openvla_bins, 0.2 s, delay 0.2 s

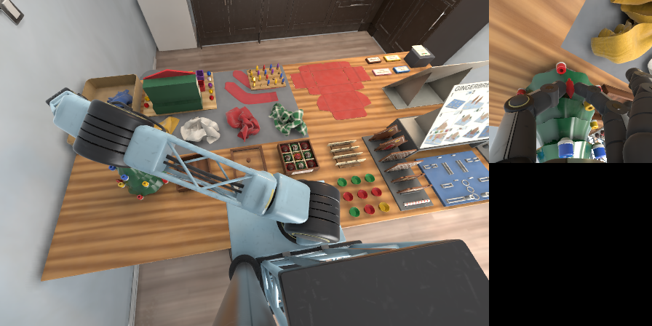R -556 -63 855, 25 53 81, 78 -61 16, 9, tips 0 -18 175, 30 96 176, 0 14 177, -30 107 171. Base. Camera 1655, 0 -43 -90

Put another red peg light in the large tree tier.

128 129 129 128 128 128 0 128 128 128 128 128 128 128 128 128 128 128 128 128 128 128
